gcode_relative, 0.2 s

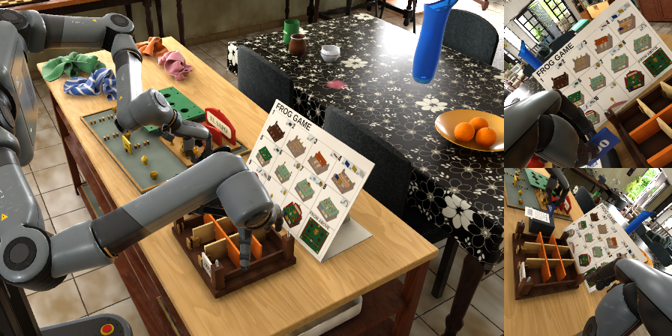R 536 -427 282, -1 1 -100, 56 83 0, 96, tips 17 -13 122, 29 106 123, 6 107 125, -18 107 121. L 510 -6 210, 3 1 -100, -97 -24 -4, 0, tips 17 -38 123, 24 -56 124, 6 -55 125, -13 -42 57. Base. Camera 326 -1125 983, 23 78 -58, 96 -29 -1

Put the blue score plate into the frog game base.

T2 G91 G1 X-26.7 Y-38.6 Z-2.4 A0.4 B-0.6 C-0.4 S0.0
